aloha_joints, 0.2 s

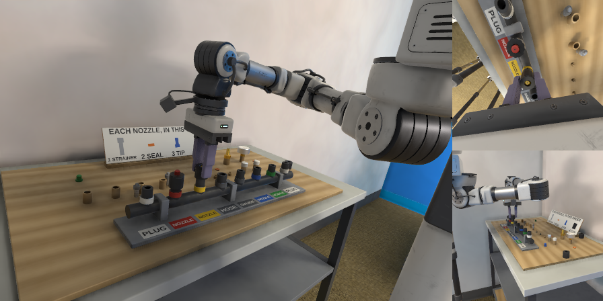R joints 33 94 -79 135 -79 95 -166, 514 192 112, 0 0 -100, 100 -1 0, 28. Torso joints 585. Base. Camera 76 496 312, 74 -61 -28, -60 -79 14
[0.569, 1.646, -1.378, 2.352, -1.382, 1.657, -2.900, 0.25, 0.585, 0.000, 0.000, 0.000]

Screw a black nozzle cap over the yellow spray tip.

[0.570, 1.640, -1.393, 2.356, -1.397, 1.650, -2.898, 0.19, 0.585, 0.000, 0.000, 0.000]
